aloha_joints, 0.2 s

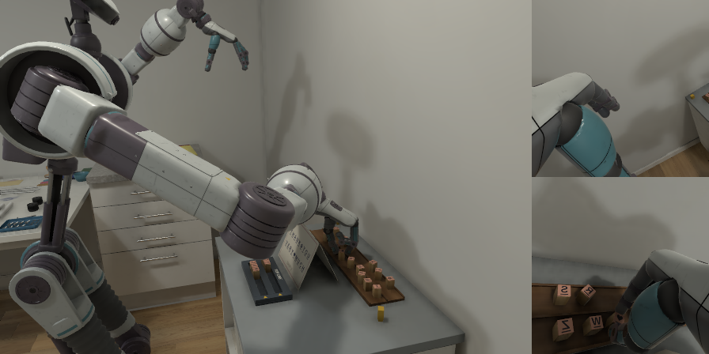R joints 74 30 -83 96 24 -92 101, 729 -89 45, 3 -2 -100, 83 -56 3, 5, tips 21 40 153, 24 75 155, 8 54 93. L joints 18 89 37 123 90 -92 32, 480 462 584, 0 0 -100, -100 0 0, 119, tips 21 14 152, 30 -130 154, 6 -130 154. Torso joints 531. Base. Camera 278 -1092 619, 20 93 -30, 97 -22 -3
[0.308, 1.549, 0.639, 2.149, 1.579, -1.610, 0.566, 1.00, 0.021, 0.014, 0.152, 0.030, -0.130, 0.154, 0.006, -0.130, 0.154, 1.289, 0.529, -1.441, 1.679, 0.421, -1.599, 1.759, 0.04, 0.021, 0.040, 0.153, 0.024, 0.075, 0.155, 0.008, 0.054, 0.093, 0.531, 0.000, 0.000, 0.000]

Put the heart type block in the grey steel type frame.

[0.308, 1.548, 0.639, 2.149, 1.579, -1.610, 0.566, 1.00, 0.021, 0.014, 0.152, 0.030, -0.130, 0.154, 0.006, -0.130, 0.154, 1.289, 0.530, -1.441, 1.680, 0.421, -1.599, 1.759, 0.00, 0.022, 0.045, 0.152, 0.025, 0.069, 0.153, 0.008, 0.054, 0.090, 0.531, 0.000, 0.000, 0.000]
